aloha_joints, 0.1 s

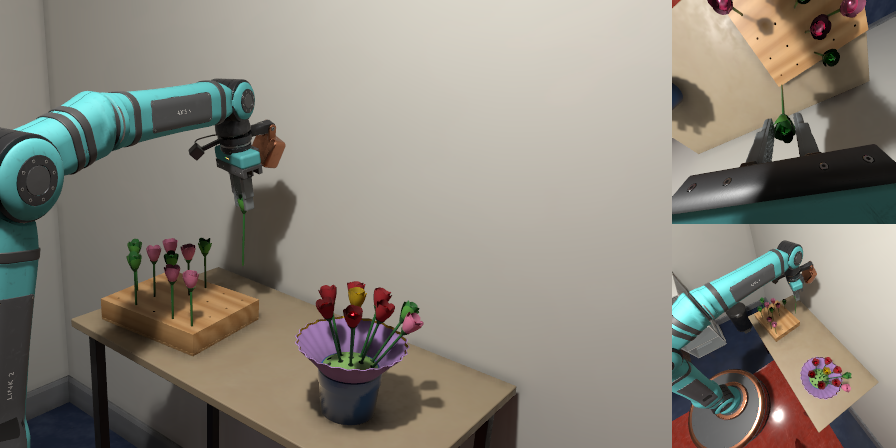R joints 3 6 85 -5 80 27, 750 -53 281, 15 -9 -98, 50 87 0, 27. Base. Camera -539 -761 735, 88 34 -32, 38 -93 6
[0.053, 0.099, 1.486, -0.079, 1.396, 0.477, 0.25, 0.000, 0.000, 0.000]

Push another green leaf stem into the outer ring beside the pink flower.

[0.093, 0.095, 1.357, -0.052, 1.519, 0.433, 0.22, 0.000, 0.000, 0.000]
